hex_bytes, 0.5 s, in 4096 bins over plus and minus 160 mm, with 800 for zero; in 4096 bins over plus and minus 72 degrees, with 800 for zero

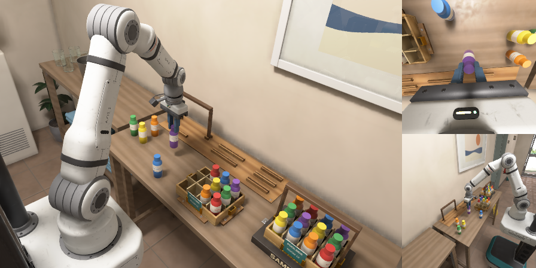R -72 651 948, 0 100 1, -70 -1 72, 24. Base. Camera 793, 3 58 81, 100 -6 0

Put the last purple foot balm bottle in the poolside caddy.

94623C731800800800D5E800800800
